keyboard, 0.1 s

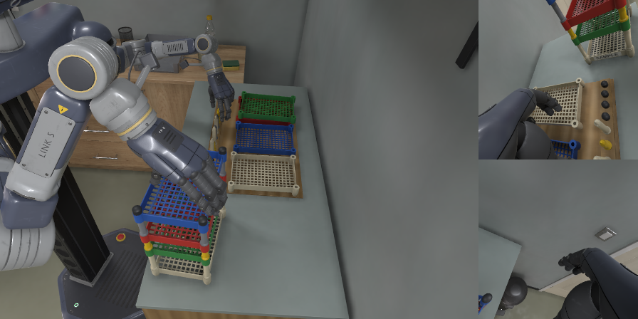R -71 420 349, 0 100 0, 95 0 -30, 96, tips 15 -12 123, 21 106 124, 4 106 125, -13 107 122, -28 104 102. L -50 733 984, 0 100 1, -50 -1 86, 75, tips 15 -4 125, 24 -93 126, 6 -95 125, -10 -40 66, -21 -39 59. Base. Camera 945, 3 71 71, 100 -4 0

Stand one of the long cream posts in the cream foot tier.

L> a5 f15 s9 q2 x19 thumb 0 -6 0 index 0 4 0 middle 0 4 0
